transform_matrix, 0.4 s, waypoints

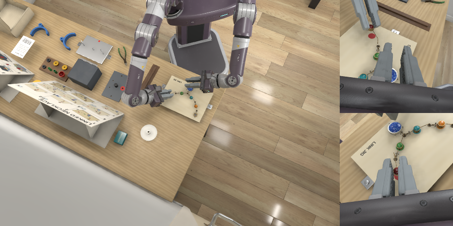R 498 -305 855, -15 76 -63, 98 19 0, 12. L 474 -205 874, -34 -85 -41, -93 37 1, 18. Base. Camera 998 -352 2109, -31 2 -95, 23 97 -5
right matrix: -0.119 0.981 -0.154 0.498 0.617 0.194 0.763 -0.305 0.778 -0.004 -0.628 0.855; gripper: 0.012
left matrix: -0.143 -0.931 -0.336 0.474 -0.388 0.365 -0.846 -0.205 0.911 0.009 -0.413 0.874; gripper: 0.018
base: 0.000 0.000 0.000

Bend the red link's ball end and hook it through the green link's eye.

right matrix: -0.121 0.981 -0.152 0.496 0.610 0.194 0.768 -0.306 0.783 0.000 -0.622 0.850; gripper: 0.000
left matrix: -0.143 -0.931 -0.336 0.474 -0.387 0.365 -0.846 -0.205 0.911 0.009 -0.413 0.874
